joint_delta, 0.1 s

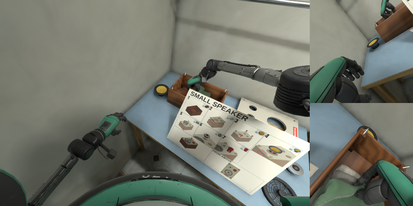R joints 80 31 -108 48 115 -50 -46, 588 -251 88, -16 -22 -96, 57 78 -27, 2, tips 13 32 126, 26 46 124, 6 51 126, -10 43 56, -22 42 51. L joints -31 32 -8 124 19 -23 3, 367 166 85, 39 -15 -91, -84 35 -42, 46, tips 15 -17 124, 21 -77 125, 4 -77 125, -13 -77 121, -27 -79 109. Torso joints 354. Base. Head 0 50. Camera 88 -11 627, 62 1 -79, 0 -100 -1

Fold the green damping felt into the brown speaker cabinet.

R492496507493503509493499t506535486i493488494m498486492r500500500l500500500 L500500500500500500500501t500500500i500499501m501500500r500500500l500500500 B500500500
